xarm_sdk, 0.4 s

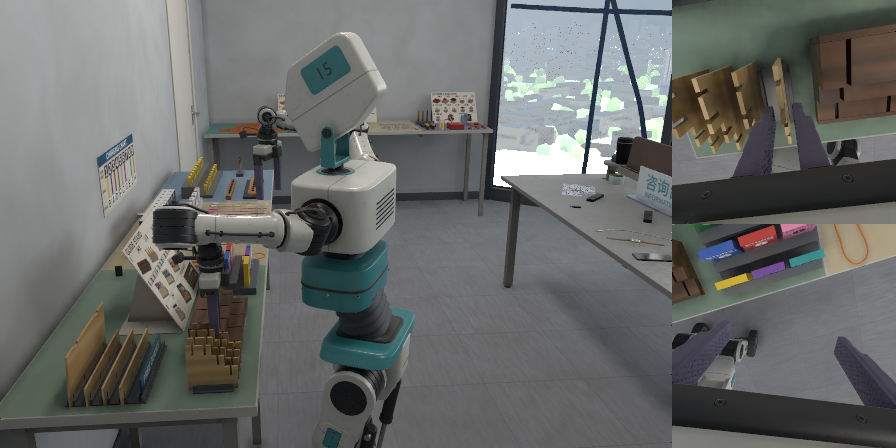R 450 -370 323, 0 0 -100, 0 -100 0, 128. L 327 219 110, 0 0 -100, 42 -91 0, 22. Base. Camera -471 1466 864, 33 -89 -31, -94 -34 0
right.set_servo_cartesian([450.3, -370.2, 322.9, -180.0, 0.0, 0.0])
right.set_gripper_position(850)
left.set_servo_cartesian([327.5, 218.7, 110.4, -179.7, 0.0, 24.7])
left.set_gripper_position(145)
base.move(0.0, 0.0, 0.0)

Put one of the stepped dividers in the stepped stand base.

right.set_servo_cartesian([450.2, -370.3, 322.9, -180.0, 0.0, 0.0])
left.set_servo_cartesian([327.5, 218.5, 100.4, -179.9, -0.1, 24.7])
left.set_gripper_position(0)
